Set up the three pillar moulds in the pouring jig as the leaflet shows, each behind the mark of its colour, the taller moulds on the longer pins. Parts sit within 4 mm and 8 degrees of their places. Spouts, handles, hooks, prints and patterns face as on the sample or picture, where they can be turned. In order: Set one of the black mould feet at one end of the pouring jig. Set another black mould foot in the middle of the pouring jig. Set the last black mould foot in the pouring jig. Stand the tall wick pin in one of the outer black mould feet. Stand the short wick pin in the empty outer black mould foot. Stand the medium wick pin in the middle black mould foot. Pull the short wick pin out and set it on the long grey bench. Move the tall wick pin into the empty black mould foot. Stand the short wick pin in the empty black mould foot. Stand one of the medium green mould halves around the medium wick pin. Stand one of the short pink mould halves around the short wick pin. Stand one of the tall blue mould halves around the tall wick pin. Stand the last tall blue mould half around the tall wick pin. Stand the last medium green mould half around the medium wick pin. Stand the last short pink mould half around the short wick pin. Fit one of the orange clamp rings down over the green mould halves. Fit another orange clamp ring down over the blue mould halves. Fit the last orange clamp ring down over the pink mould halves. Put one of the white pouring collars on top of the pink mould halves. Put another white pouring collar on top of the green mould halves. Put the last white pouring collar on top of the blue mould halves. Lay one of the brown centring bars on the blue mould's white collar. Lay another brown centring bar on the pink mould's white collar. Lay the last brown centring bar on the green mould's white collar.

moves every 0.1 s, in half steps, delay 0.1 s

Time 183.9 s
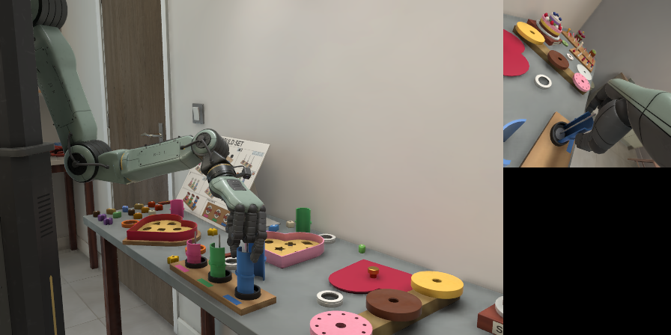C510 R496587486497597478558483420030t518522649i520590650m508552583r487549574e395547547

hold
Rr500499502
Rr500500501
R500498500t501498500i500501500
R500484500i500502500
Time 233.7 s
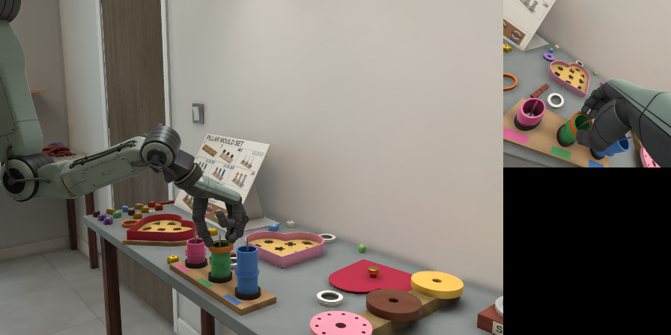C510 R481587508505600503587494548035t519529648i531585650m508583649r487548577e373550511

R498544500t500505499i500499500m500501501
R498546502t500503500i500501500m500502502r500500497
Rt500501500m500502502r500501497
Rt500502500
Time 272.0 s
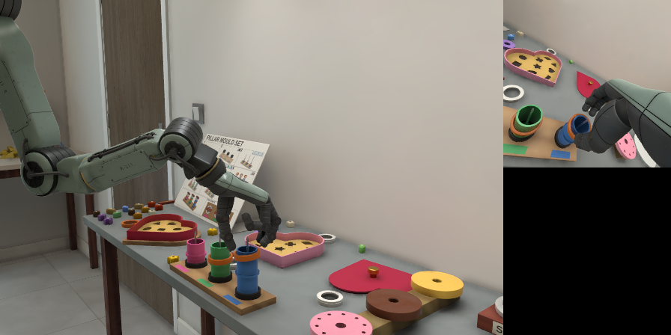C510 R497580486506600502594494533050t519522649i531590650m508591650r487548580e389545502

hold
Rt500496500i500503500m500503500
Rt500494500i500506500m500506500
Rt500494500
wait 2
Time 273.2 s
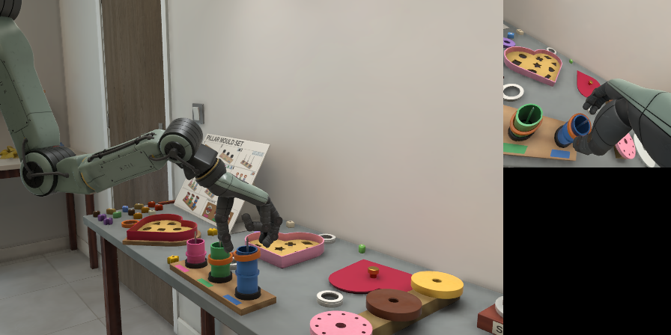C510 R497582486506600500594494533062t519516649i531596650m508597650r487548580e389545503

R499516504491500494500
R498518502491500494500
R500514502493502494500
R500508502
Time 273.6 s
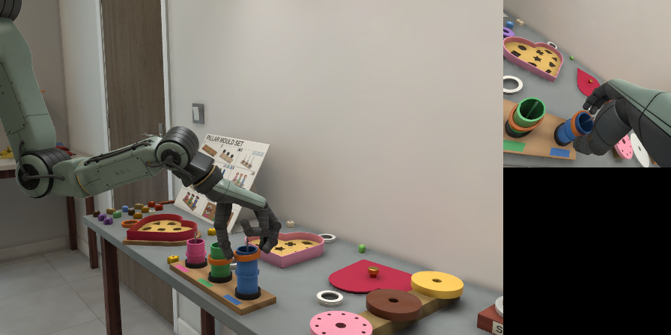C510 R497585487511599494594492533062t519516649i531596650m508597650r487548580e385547505

hold
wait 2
Rt500505500i500497500m500497500
Rt500509500i500493500m500493500
Rt500512500i500490500m500490500
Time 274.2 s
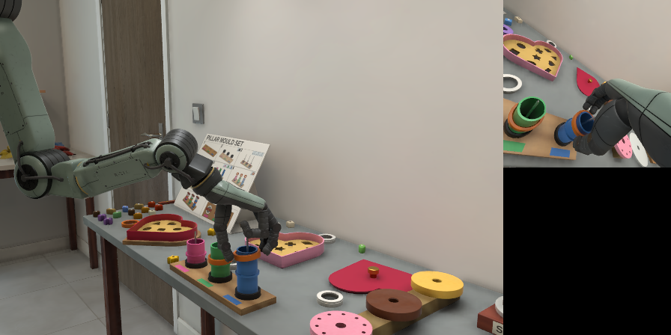C510 R497586487511599493594491532061t519516649i531596650m508596650r487548580e384547506

Rt500507500i500489500m500489500
Rt501506499i500498499m500498499
R500500500t502520496i499494499m499494498r500500497
Rt503534492i498489498m499490496r500500496
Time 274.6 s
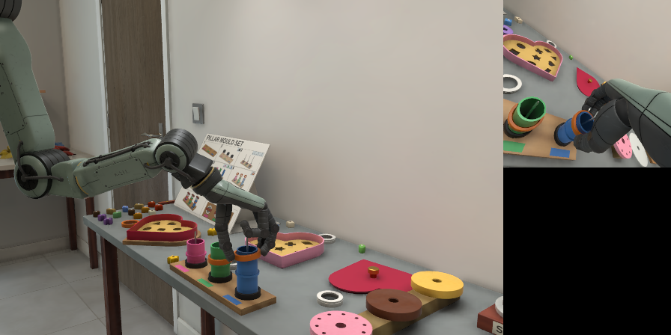C510 R497586487512599493594491532052t519519649i531589650m508589650r487548580e384547506

Rt503534491i498485497m499486495
Rt502534491i498481496m500483495r500500496
hold
Rr500500497
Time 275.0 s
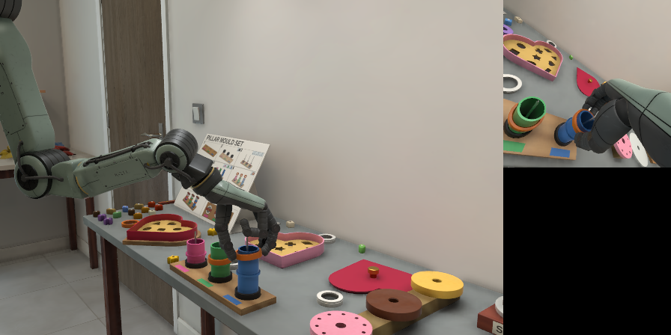C510 R497586487511599493594491533049t520523648i531592650m507591650r487548575e384547506

Rr500501497
hold
R500500500502500502500r500501497
R502500500503500505500
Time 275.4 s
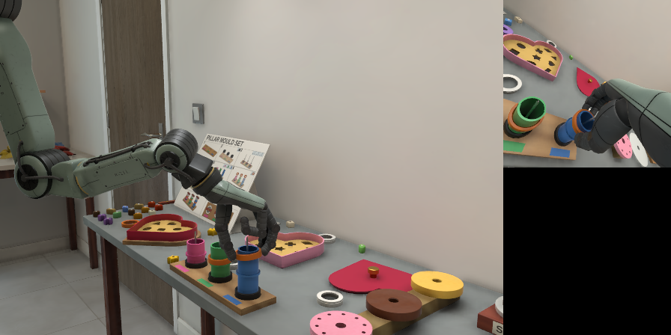C510 R497586487511599493594491533049t520523649i531591650m508591650r487549571e384547506

R502502498507500508500r500501497
R502502498508500510500
R502504498506500509500
R502504498506500509500r500501499
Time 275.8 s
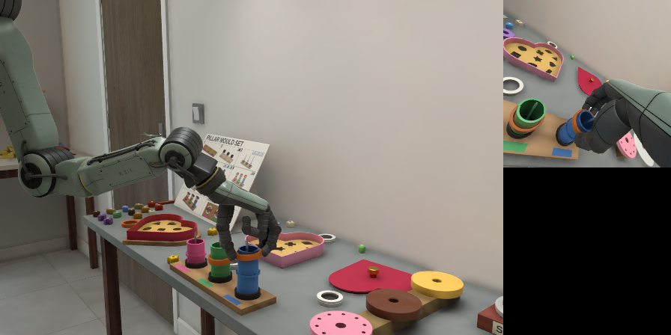C510 R497586487506600497595495532049t520523649i531591650m508591649r487550568e387546504

R500504498505500507500
R498506498503500505500
hold
R498504500
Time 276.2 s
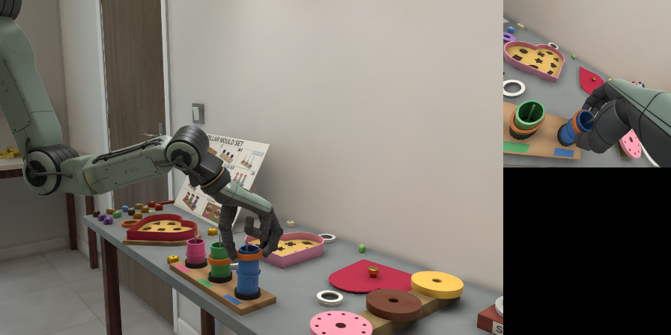C510 R497586487502600501595498532049t520523649i531591650m508591649r487551567e390545503

hold
Rt501518497i499491499m500492499
Rt500501500i500499500m500499500
Rt500499500i500501500m500501500
hold
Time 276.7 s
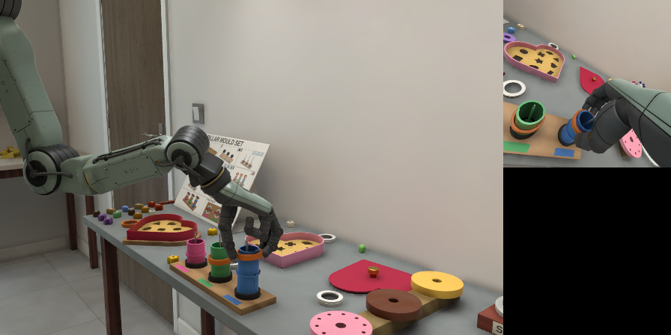C510 R497586487501600501595498532051t520522649i531592650m508591649r487551567e391545503

Rt500500499i500501500m500501500
Ri500501500m500501500
Rt500496500i500504500m500504500
Ri500505500m500504500
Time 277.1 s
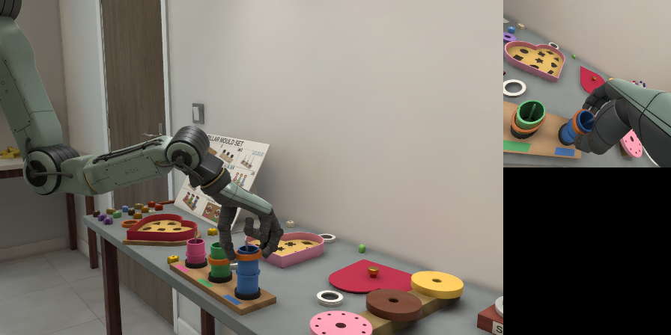C510 R497587487501600501595499532054t520520648i531593650m508593649r487551567e391545503

Ri500503500
R500500500i499500500m500500501r500499502
Ri500498500m500498500
Ri500498500r500498505
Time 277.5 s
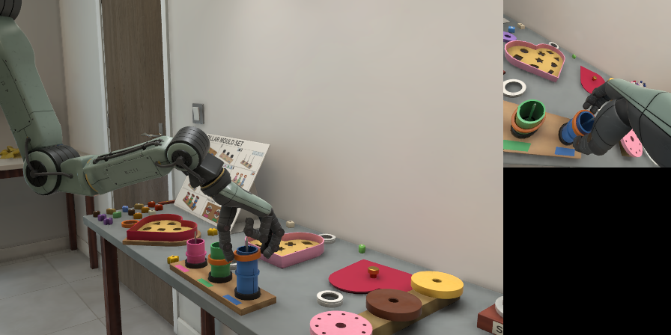C510 R497587487501600501595499532062t519516649i531597650m508597649r487551568e391545503

Rr500499505
Rr500499505
hold
hold
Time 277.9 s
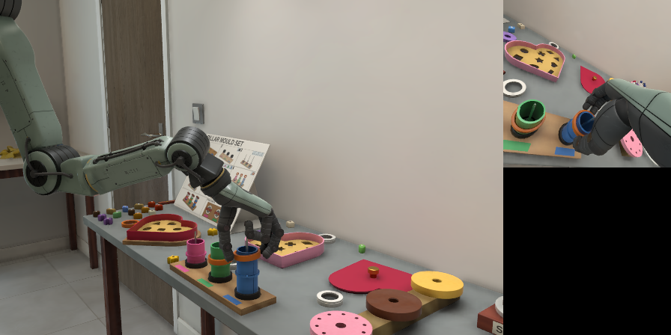C510 R497587487501600501595499532060t519516649i531595650m508595649r487549573e391545503

hold
Rr500500501
Rt500501500r500500503
R500492500r500499504
R500484500500500498500m500501500
R498478500501500494500
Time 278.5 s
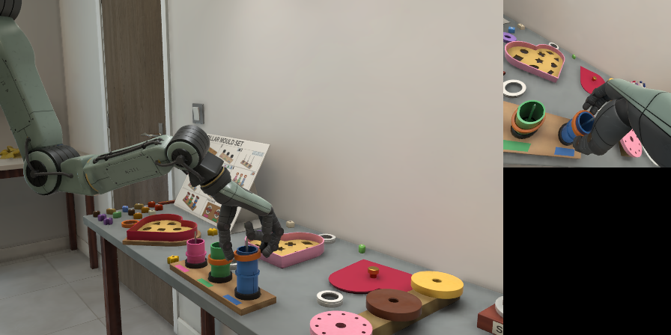C510 R497586487501600501595499532060t519516649i531595650m508595649r487548578e391545503

R496478499502500492500r500500501
R498486500
hold
hold
